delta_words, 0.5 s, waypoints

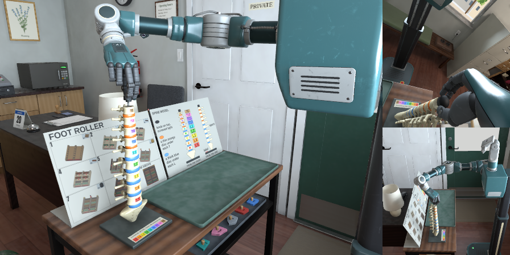R -171 111 741, -1 100 -1, 52 -1 -86, 20, tips 15 28 124, 24 62 125, 6 64 125, -10 42 56, -22 42 51. Base. Camera 522, 0 27 96, 100 1 0

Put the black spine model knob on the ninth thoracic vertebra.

R down 4 near 1 close 15t501514496i499495499m500493497r499500501l501499501 B500500500
